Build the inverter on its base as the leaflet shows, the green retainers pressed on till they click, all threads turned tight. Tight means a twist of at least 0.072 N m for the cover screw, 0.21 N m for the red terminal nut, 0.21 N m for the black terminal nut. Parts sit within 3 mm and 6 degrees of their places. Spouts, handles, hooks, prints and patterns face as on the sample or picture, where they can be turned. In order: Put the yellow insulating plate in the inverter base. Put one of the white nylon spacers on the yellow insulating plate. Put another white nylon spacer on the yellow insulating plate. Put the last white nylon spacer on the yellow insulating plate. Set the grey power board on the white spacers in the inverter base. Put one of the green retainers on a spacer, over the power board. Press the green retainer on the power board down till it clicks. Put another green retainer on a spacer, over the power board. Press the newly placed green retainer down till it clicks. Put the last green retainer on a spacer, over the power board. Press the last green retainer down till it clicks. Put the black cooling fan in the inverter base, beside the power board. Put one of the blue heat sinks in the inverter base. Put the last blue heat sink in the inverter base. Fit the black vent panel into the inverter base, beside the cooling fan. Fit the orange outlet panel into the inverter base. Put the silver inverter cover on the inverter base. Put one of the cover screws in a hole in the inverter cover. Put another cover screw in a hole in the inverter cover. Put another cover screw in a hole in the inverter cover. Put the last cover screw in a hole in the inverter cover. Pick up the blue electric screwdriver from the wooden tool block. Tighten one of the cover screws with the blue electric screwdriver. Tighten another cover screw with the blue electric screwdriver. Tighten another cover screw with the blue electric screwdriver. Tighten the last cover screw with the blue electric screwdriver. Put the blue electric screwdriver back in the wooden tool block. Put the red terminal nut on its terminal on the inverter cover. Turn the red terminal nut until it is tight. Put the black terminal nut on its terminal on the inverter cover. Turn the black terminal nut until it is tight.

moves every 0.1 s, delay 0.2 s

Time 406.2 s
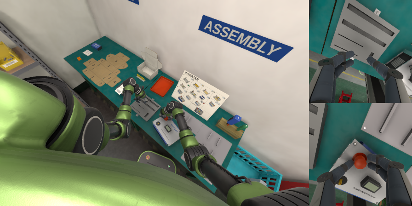C561 R526731343512599499599488491032t500475645i512524646m488524646e549647260 L472715375501600500595499469030t500524646i512477646m488477646e453650295

R501499497499427500500
R501499497499428500500
R502499498499428500500
R501499498499428500500
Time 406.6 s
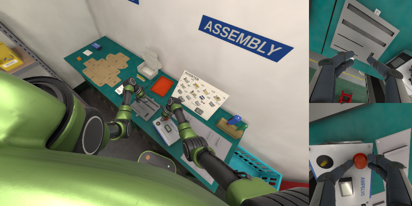C561 R526731343508599509573488567033t500474645i512524646m488524646e547643270 L472715375501600499595499469030t500524646i512477646m488477646e453650295

R501499498500428500500
R502499498500428500500
R502499499500428499500
R502499499500428499500t500500501
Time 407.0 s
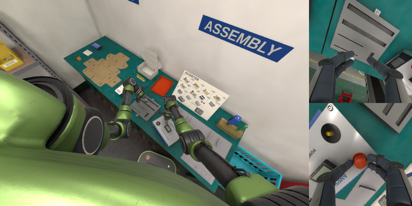C561 R526731343500599512499488599033t500474645i512524646m488524646e544639276 L472715375501600499595499469030t500524646i512477646m488477646e453650295

R501499499500427499500
R501499499500427499500
R501499499500427499500
R502500500500428499500
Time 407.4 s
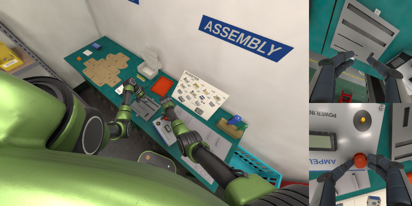C561 R526731343491599508426488567033t500475646i512524646m488524646e541640273 L472715375501600499595499469030t500524646i512477646m488477646e453650295

R501500500500428499500
R501500500501428500500
R500499500501428500500t500499500
R500499499501428500500t500505500i500497501m500497501
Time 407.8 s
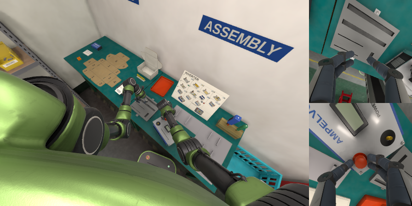C561 R526731343488599498401488490033t500475646i512524646m488524646e542645265 L472715375501600499595499469030t500524646i512477646m488477646e453650295

R500500500501428500500t500506500i500490501m500490501
R500500500501429500500m500490500
R500499500501437500500t500501500i500494500m500494500
R500499500502451500500t500505498i500497498m500498498
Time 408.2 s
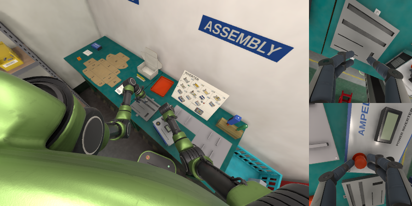C561 R526731343493599490441488420027t500478646i512522647m488522647e545649256 L472715375501600499595499469030t500524646i512477646m488477646e453650295

R501499500502481500500t500514495i500492496m500493497
R502499499501511500500t500520491i500486494m500488495
R502499498500540500500t500520491i500485494m500486494
R502499498500558500500i500485494m500485494
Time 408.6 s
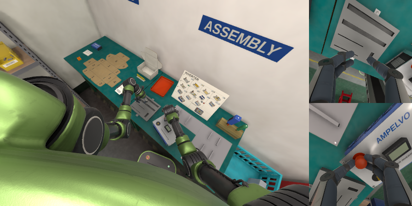C561 R526731344500599488495488401019t500481645i512517647m488516646e548650252 L472715375501600499595499469030t500524646i512477646m488477646e453650295

R502499498500568500500t500520491i500484494m500484494
R502498497500572500500
R502498497500573499500t500521491
R502498497500574499500
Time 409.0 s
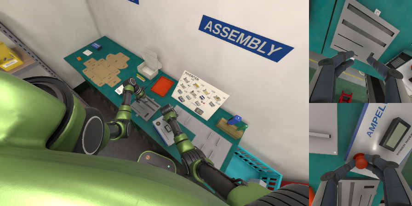C561 R526731343493599490445488417016t500482644i512516646m488516646e546649255 L472715375501600499595499469030t500524646i512477646m488477646e453650294

R501499497500574499500
R501499497500574499500
R500498497499573499500t500520492m500485494
R500498497499573499500
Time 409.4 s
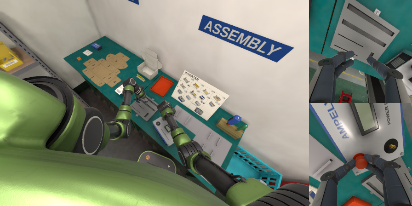C561 R526731343488599499402488485016t500483644i512516646m488516646e542645263 L472715375501600499595499469030t500524646i512477646m488477646e453650295

R500498498499573500500
R499498498499573500500
R499498498499573500500
R499498498499573500500t500519492i500486494m500486494
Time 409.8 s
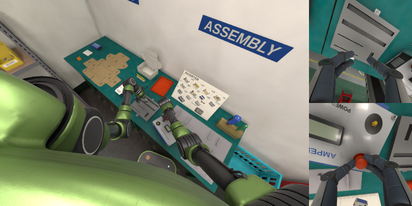C561 R526731343491599508423488563016t500482645i512516646m488515646e541640272 L472715375501600500595499469030t500524646i512477646m488477646e453650295

R499499499499574501500
R499499499499574501500
R499498500499574501500
R499498500500573501500
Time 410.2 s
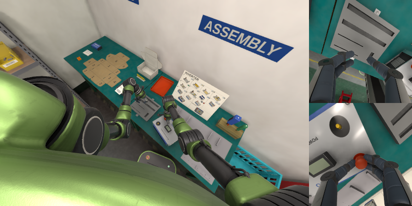C561 R526731343500599512494488599016t500482645i512515646m488515646e543639276 L472715375501600500595499469030t500524646i512477646m488477646e453650295

R499499500500573501500
R500499501500573501500
R500499501500573501500
R501499501500573501500
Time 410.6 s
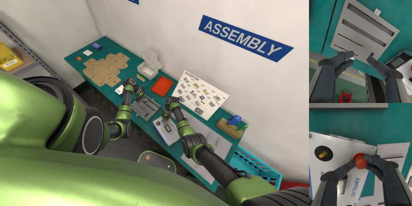C561 R526731343509599508570488571016t500482645i512515646m488515646e547642271 L472715375501600499595499469030t500524646i512477646m488477646e453650295

R501499501501573501500
R501499501501574500500
R502499501501574500500
R502499500501572500500t500515494i500489496m500489496
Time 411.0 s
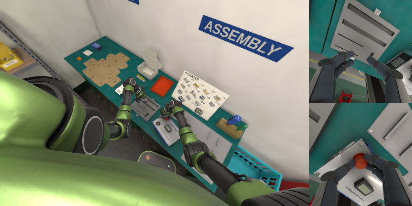C561 R526731343512599499599488496016t500482645i512515646m488515646e550647262 L472715375501600499595499469030t500524646i512477646m488477646e453650295

R502499500502563500500t500505498i500496499m500496499
R502499500502552500500t500499500i500501500m500501500
R501499500501534500500t500498500i500502500m500502500
Rt500497500i500503500m500503500
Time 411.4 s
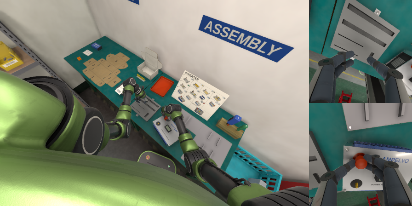C561 R526731343508599490565488425017t500482645i512516646m488516646e550650254 L472715375501600499595499469030t500524646i512477646m488477646e453650295

Rt500496500i500504500m500504500
R500499499t500494500i500507500m500506500
Rt500494501i500507500m500506500
Rt500495501i500504500m500504500
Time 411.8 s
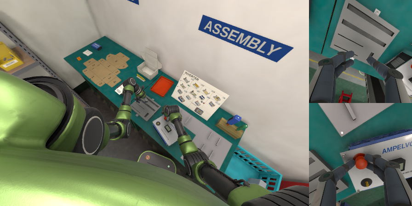C561 R526731344504599489541489409024t500478645i512519646m488519646e549650252 L472715375501600499595499469030t500524646i512477646m488477646e453650295

Rt500496501
R501500498500498500500
R501500498500486500500
R500500498500471500500
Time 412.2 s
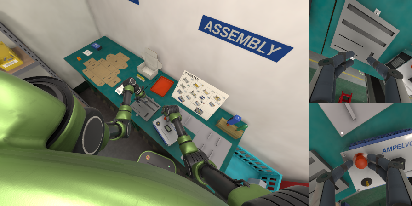C561 R526731344505599489540488409034t500474645i512524647m488525646e549650252 L472715375501600500595499469030t500524646i512477646m488477646e453650295

R499500498500453500500
R499501498500440500500
R499501498500432500500
R499501497500428501500
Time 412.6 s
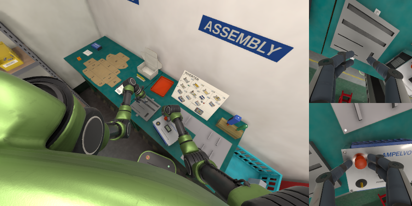C561 R526731344508599491563488423035t500472646i512524647m488525646e549650253 L472715375501600500595499469030t500524646i512477646m488477646e453650295

R499501497499427501500t500499500
R499501496499426501500
R499501496499426501500t500500501
R500500496499427501500
